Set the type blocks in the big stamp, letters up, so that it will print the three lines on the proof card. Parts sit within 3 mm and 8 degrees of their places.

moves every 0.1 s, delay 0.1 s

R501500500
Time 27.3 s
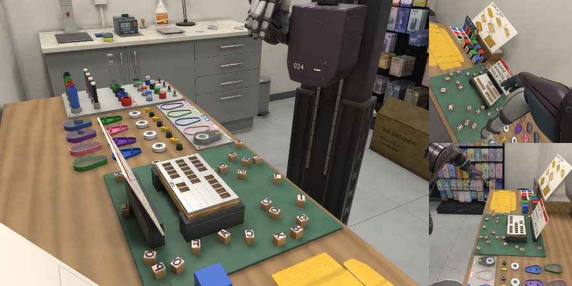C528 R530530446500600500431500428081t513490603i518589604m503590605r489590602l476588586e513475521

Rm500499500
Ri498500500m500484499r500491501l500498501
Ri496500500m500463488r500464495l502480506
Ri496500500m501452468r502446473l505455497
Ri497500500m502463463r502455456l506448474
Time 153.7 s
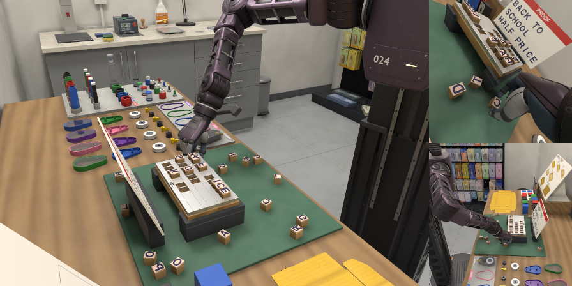C528 R485614449501600500434500425015t513520605i513559606m506536562r492534555l482533550e517526514

hold
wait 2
Rt500506500i500494500
hold
Rt500506500i500494500
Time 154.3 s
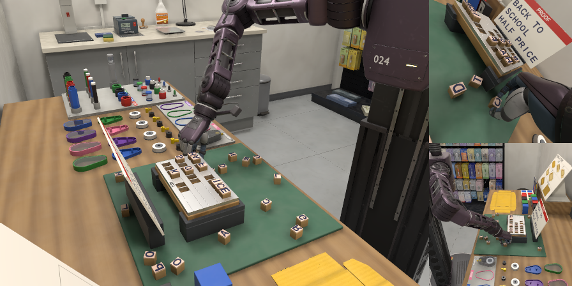C528 R485614449500600500434500425010t513524605i513555606m506536562r492534555l482533550e517526514

Ri500496500
Rt500506498i501494498
Rt501511496i502489496m500500498r500500498l500500498
Rt501515495i502486495m500500497
Rr500500497l501500498
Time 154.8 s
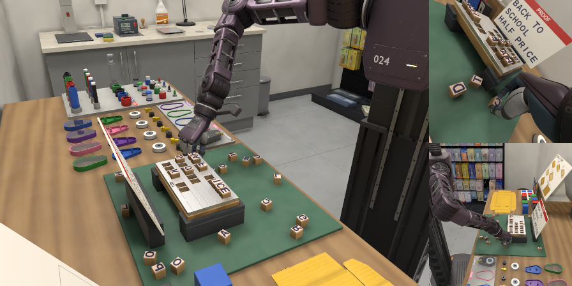C528 R485614449500600500434500425007t513525605i513553605m506536561r492534554l482533549e517526514

Rm500500497l501500498
Rm500500497r500500498
Rr500500498l500500498
hold
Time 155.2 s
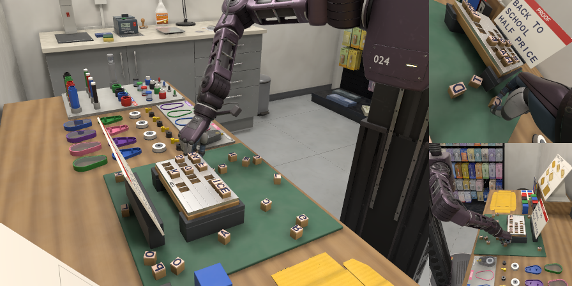C528 R485614449500600500434500425007t513525605i513553605m506537557r492534551l483533546e517526514

R501495499m500500497r499500498l500500498
R501487499501500501500
R499476495503503501500r500500498l500501498
R498465489506507501500m500501498r500501498
R497461483508510501500e492489493
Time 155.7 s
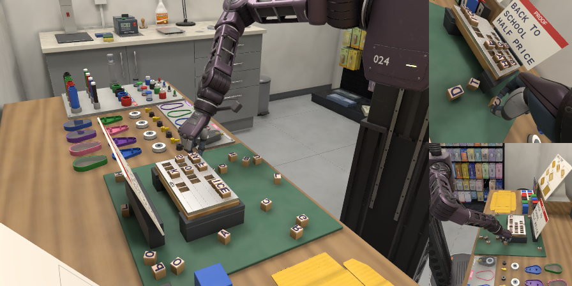C528 R484608448499600502432501427007t513525605i513553605m506537554r492534549l482533544e518524516

R496464479510511501500e487491483
R494472475511512500500e480492473
R494479471512513499500e475492462
R492486466512513499500r500501499l500501499
